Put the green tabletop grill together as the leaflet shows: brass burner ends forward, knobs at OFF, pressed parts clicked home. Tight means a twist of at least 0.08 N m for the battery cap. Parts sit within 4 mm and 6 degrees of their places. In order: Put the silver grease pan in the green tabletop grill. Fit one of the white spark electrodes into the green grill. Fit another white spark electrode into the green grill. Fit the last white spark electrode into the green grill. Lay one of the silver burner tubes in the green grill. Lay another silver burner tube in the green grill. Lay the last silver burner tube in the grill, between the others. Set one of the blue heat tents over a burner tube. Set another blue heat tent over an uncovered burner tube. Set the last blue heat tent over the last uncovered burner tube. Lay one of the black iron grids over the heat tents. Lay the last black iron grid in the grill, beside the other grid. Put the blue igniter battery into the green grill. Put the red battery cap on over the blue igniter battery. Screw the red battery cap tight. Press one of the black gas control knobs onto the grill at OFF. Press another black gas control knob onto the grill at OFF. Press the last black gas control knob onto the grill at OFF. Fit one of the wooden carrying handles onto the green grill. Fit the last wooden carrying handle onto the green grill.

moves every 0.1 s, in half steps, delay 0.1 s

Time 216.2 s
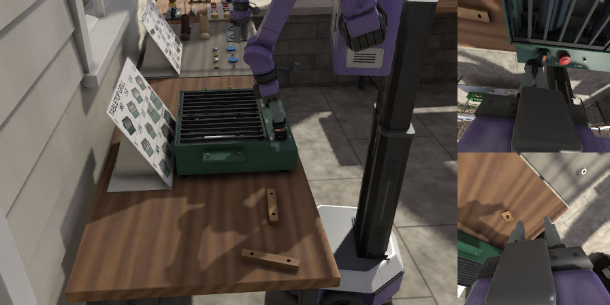C532 R511661714500600500559500581042e583568734 L536666552529596498503502600011e557539539

L506520662503486500500e457518573
L505530647503486500500e453524575
L506544608e447534563
L504554570e446538547
L503546534e461532526
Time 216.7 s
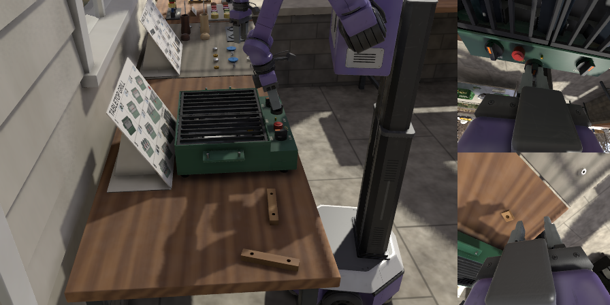C532 R511661714500600500559500581042e583568734 L537671577529596500496502600011e549542552

L501528516503498500500e476520512
Le493508503
hold
hold
L500500500
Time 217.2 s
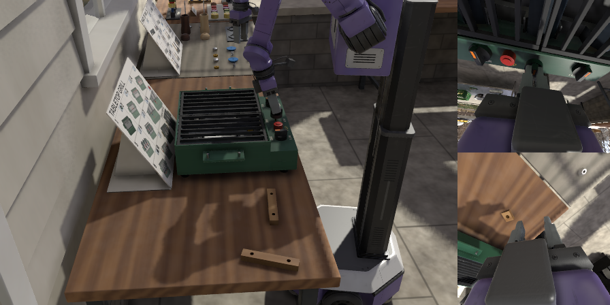C532 R511661714500600500559500581042e583568734 L537676580529596501494500600011e545546555

hold
hold
hold
L498502499
L498506499
L497512500
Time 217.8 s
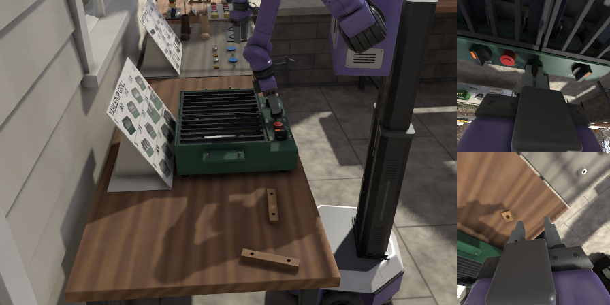C532 R511661714500600500559500581042e583568734 L537676580529596501494500600011e544546555

L498516499
L498514499
hold
hold
hold
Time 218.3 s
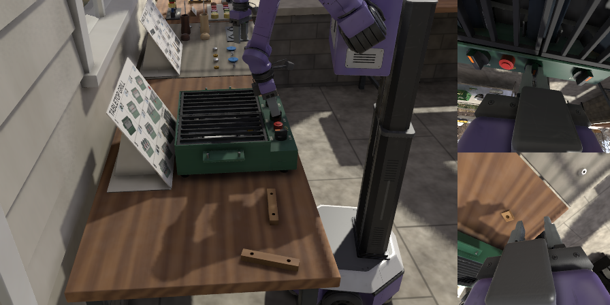C532 R511661714500600500559500581042e583568734 L537678580530596501494500600011e543548556

hold
L502512501
L502522501
L500524500
L500518500
L501508498
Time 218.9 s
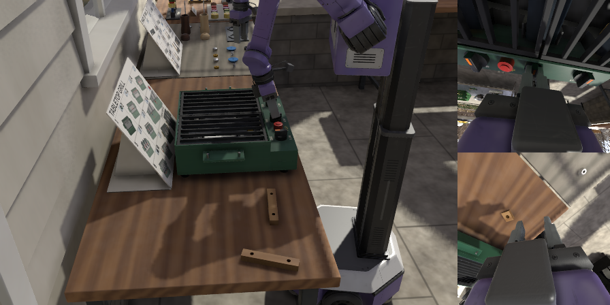C532 R511661714500600500559500581042e583568734 L537680580530596501494500600011e541549556

L501498498
L501496498
hold
hold
hold
